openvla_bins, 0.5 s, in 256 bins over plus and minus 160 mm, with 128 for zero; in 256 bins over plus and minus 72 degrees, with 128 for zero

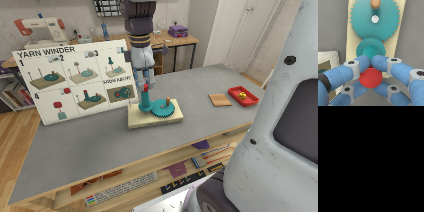R -55 -76 486, 0 72 70, 33 66 -68, 0, tips 19 -8 145, 18 8 145, -18 10 145, -18 -12 146. Camera 450, 0 -72 -69

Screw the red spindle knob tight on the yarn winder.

127 128 128 128 156 155 1 127 138 122 128 114 119 128 113 118 128 143 118
